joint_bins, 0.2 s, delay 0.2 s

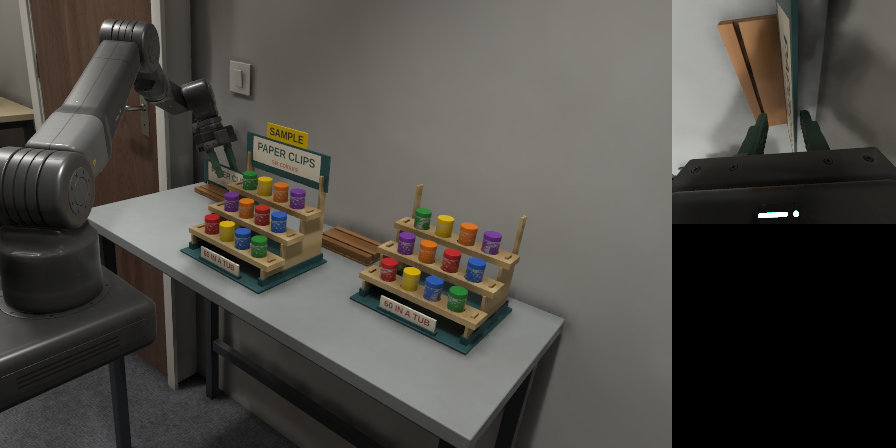R joints -40 72 37 -23 82 -42, 681 327 899, 10 -41 -91, 99 -2 12, 40. Torso joints 486. Base. Camera -241 -808 1358, 73 57 -38, 64 -76 9

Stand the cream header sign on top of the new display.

128 128 128 128 128 128 92 128 128 128 128
